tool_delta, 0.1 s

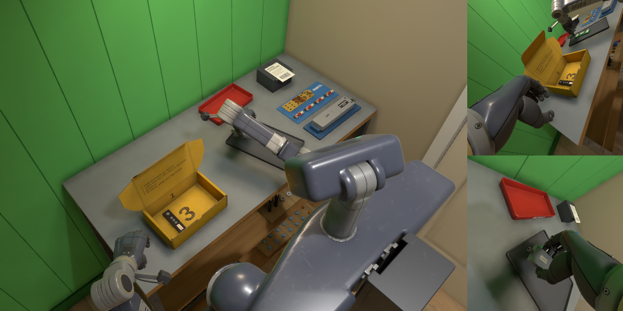R 25 1078 1009, 21 98 -2, 14 -1 99, 36, tips 15 22 124, 21 73 125, 4 73 125, -12 70 122, -28 70 109. L -249 972 458, -1 97 26, 3 26 -97, 30, tips 15 -24 124, 21 -70 126, 4 -69 125, -13 -71 122, -28 -72 109. Base. Camera 1147, -1 77 64, 100 1 0

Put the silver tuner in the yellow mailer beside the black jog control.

R500497499499500495485t500511498i500494499m500496499r500499500l500500500 L500500500500500500499t500500500i500500500m500500500r500500500l500500500 B500500500
